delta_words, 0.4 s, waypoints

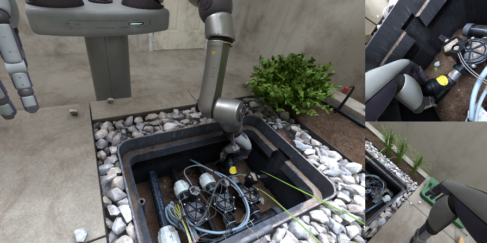R -210 151 245, 0 100 0, 50 0 -86, 106, tips 16 -12 136, 28 115 137, 5 116 138, -18 116 134. L 238 551 484, -22 97 10, -95 -19 -24, 37, tips 16 -26 136, 25 -80 138, 6 -79 138, -14 -78 134. Camera 967, 7 63 77, 99 -11 0

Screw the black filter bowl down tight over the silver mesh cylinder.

L near 1 tipaway 1 cw 1 tipright 2 close 15t505462485i498524493m500514495r501507498
